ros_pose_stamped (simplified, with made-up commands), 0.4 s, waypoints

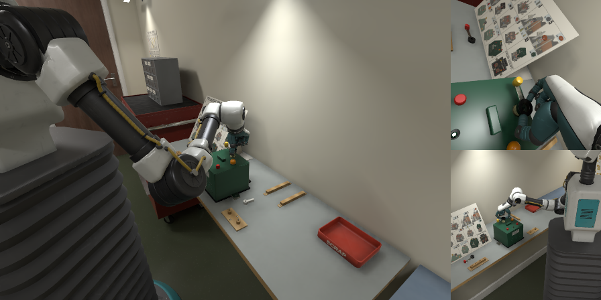R 464 -372 944, -1 3 -100, 100 9 -1, 15, tips 17 26 107, 17 66 108, 7 45 63, -10 43 56, -22 42 51. Base. Camera -262 -600 1333, 84 31 -44, 33 -94 -3
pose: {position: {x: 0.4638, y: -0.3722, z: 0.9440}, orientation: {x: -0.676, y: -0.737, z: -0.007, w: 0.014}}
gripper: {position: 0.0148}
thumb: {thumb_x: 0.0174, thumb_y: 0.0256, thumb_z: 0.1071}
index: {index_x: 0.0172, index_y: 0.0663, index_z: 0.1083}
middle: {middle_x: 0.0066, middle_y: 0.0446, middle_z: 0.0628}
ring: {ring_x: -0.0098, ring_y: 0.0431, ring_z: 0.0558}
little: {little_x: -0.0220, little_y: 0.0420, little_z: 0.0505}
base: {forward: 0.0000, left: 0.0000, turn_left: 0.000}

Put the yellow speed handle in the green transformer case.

pose: {position: {x: 0.4631, y: -0.3714, z: 0.9321}, orientation: {x: -0.673, y: -0.740, z: -0.007, w: 0.014}}
gripper: {position: 0.0002}
thumb: {thumb_x: 0.0190, thumb_y: 0.0445, thumb_z: 0.0988}
index: {index_x: 0.0212, index_y: 0.0466, index_z: 0.0975}
middle: {middle_x: 0.0066, middle_y: 0.0441, middle_z: 0.0632}
ring: {ring_x: -0.0099, ring_y: 0.0425, ring_z: 0.0561}
little: {little_x: -0.0214, little_y: 0.0416, little_z: 0.0509}
base: {forward: 0.0000, left: 0.0001, turn_left: 0.000}
